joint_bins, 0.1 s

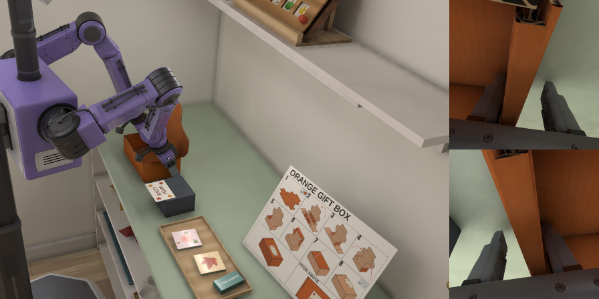R joints 115 7 34 106 -92 -49 124, 499 -98 825, 37 -11 -92, 15 99 -6, 49. L joints 126 -16 5 106 25 5 -18, 532 153 826, 40 0 -92, 13 99 6, 48. Torso joints 769. Base. Camera -312 -1351 1874, 55 65 -53, 80 -59 9

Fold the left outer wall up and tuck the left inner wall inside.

136 135 132 133 144 129 113 132 139 129 128 131 133 109 132 130 128 128 128 128
